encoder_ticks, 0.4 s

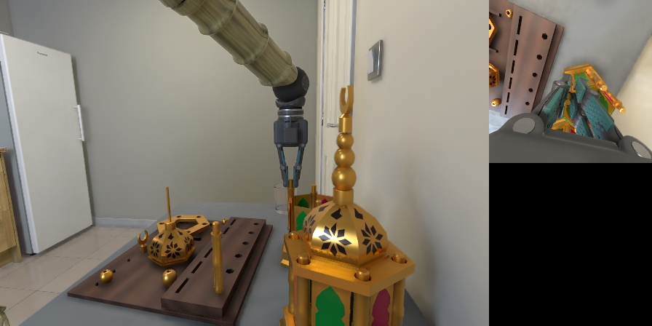R joints 119 14 42 69 -47 -68 -30, 924 -89 188, 0 0 -100, 90 -44 0, 12. Torso joints 581. Base. Camera 637 -674 334, 27 95 -16, 96 -28 -3
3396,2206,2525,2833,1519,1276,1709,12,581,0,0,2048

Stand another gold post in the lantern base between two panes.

3386,2204,2518,2838,1516,1295,1711,8,581,0,0,2048
